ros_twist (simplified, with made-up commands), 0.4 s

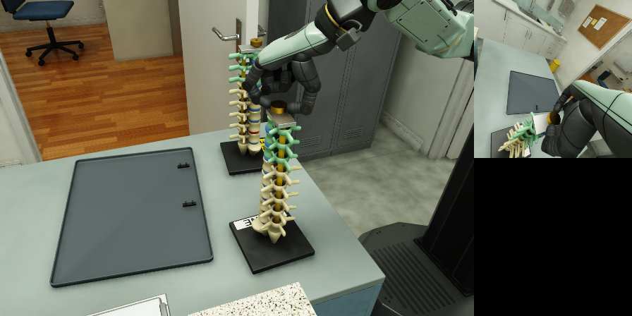R 706 69 340, 0 1 -100, 71 -71 0, 16, tips 22 32 128, 24 80 129, 8 54 76, -13 52 68. Base. Camera 974 610 686, -26 -75 -60, -95 32 0

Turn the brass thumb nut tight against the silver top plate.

twist: {linear: {x: 0.004, y: -0.002, z: 0.001}, angular: {x: -0.01, y: 0.00, z: 1.48}}
gripper: {position: 0.017}
thumb: {thumb_x: 0.000, thumb_y: 0.000, thumb_z: 0.000}
index: {index_x: 0.000, index_y: 0.000, index_z: 0.000}
middle: {middle_x: 0.000, middle_y: 0.000, middle_z: 0.009}
ring: {ring_x: 0.000, ring_y: -0.003, ring_z: 0.007}
cmd_vel: {linear: {x: 0.000, y: 0.000}, angular: {z: 0.000}}
